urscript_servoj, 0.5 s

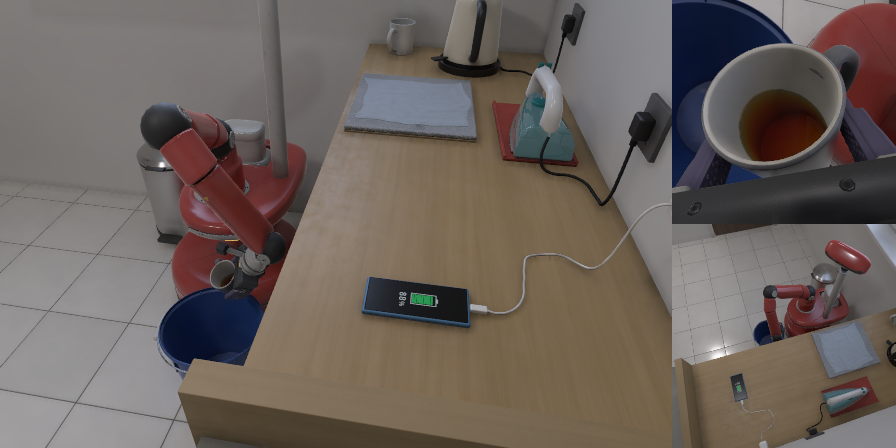R joints -5 54 39 119 -53 71 -25, 354 125 362, -20 -61 -77, -90 -20 39, 78. Torso joints 180. Camera 1213 559 1268, -78 -14 -61, -18 98 0
servoj([-0.0932, 0.9419, 0.6817, 2.0742, -0.9191, 1.2456, -0.4346])
rq_move(75)
set_torso([0.180])

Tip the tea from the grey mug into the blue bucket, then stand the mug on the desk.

servoj([0.0978, 1.0369, 0.7835, 1.9531, -0.7335, 1.2637, -0.7543])
rq_move(98)
